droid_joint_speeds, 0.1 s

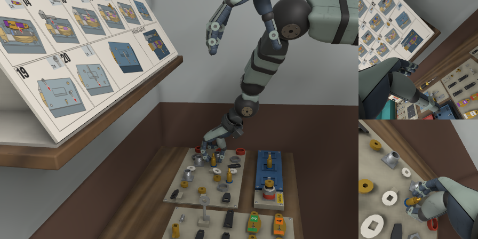R joints 103 0 -34 91 -22 23 20, 543 -386 829, 0 0 -100, 94 -33 0, 24, tips 12 21 104, 20 58 105, 5 58 105, -8 34 55. L joints 164 1 45 99 42 -30 7, 487 21 1233, 0 0 -100, -100 0 0, 81, tips 13 10 103, 18 -89 104, 3 -89 105, -11 -90 102. Torso joints 775. Base. Camera 537 585 1320, 10 -93 -34, -99 -9 -6

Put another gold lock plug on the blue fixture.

[0.00, 0.00, 0.00, 0.00, 0.00, 0.00, 0.00, 0.79, 0.000, 0.000, 0.000, 0.000, 0.000, 0.000, 0.000, 0.000, 0.000, 0.000, 0.000, 0.000, 0.00, 0.00, 0.00, 0.00, 0.00, 0.00, 0.00, 0.00, 0.000, 0.000, 0.000, 0.000, 0.000, 0.000, 0.000, 0.000, 0.000, 0.000, 0.000, 0.000, 0.000, 0.000, 0.000, 0.00]
